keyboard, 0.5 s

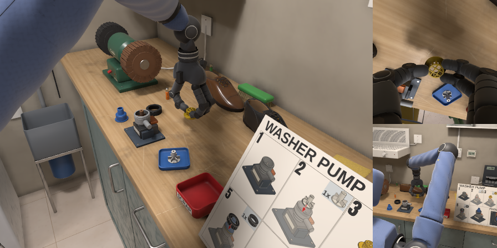R 4 484 836, 2 100 -3, 75 -4 -66, 22, tips 0 -23 158, 15 22 160, -15 21 160. Base. Camera 559, -1 53 85, 100 2 0

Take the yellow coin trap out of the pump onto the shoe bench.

> d2 f54 x15
